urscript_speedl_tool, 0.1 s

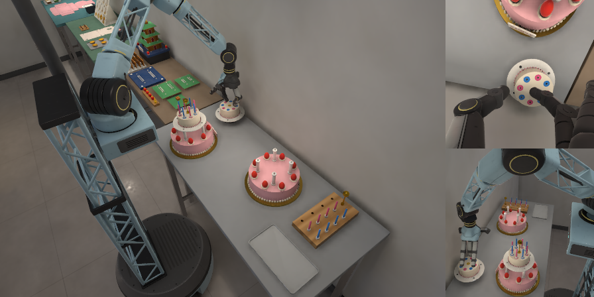R -26 914 1334, -2 100 1, -69 -2 72, 40, tips 0 -33 176, 30 125 157, 0 30 178, -30 123 159. Camera 1075, -5 69 72, 100 8 0

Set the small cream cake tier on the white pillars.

speedl(in_tool([-0.064, 0.136, 0.068, 0.02, -0.02, 0.37]), a=5)
rq_move(189)
set_thumb([0.000, 0.000, 0.000])
set_index([0.000, 0.000, 0.000])
set_middle([0.000, 0.000, 0.000])
set_ring([0.000, 0.000, 0.000])
